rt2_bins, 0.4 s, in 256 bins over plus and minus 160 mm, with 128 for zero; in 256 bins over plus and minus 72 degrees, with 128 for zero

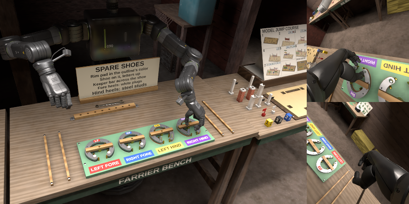R 524 -357 301, 0 1 -100, 94 35 0, 10, tips 17 29 106, 17 65 108, 7 43 74, -10 40 66, -22 39 59. L 595 217 97, -10 -10 -99, -71 -69 15, 30, tips 15 -25 125, 23 -73 126, 6 -67 126, -10 -40 66, -21 -40 59. Base. Camera 1368 -402 920, -72 37 -59, 40 91 7

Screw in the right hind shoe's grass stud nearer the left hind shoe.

0 128 128 128 128 128 128 229 128 128 128 128 128 128 128 128 128 128 128 128 128 128 128 125 128 127 123 133 132 213 128 124 127 128 132 127 128 132 127 128 128 128 128 128 128 128 128 128
